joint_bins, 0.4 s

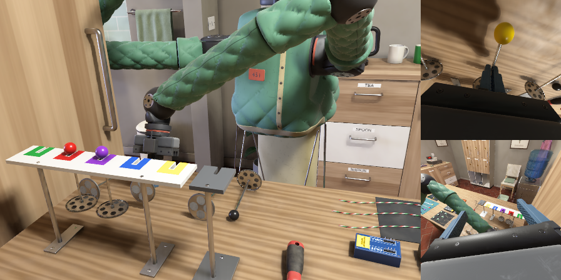R joints 90 58 -30 135 -100 78 32, 539 -203 565, 80 54 -26, 59 -77 22, 110. L joints 116 9 -121 108 -100 65 -69, 722 -123 42, 43 7 -90, -18 98 -1, 4. Torso joints 518. Camera 1350 398 495, -81 -44 -39, -46 89 -5

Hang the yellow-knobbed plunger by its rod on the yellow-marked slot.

127 128 128 128 128 128 128 255 137 132 133 135 116 142 221 0 129
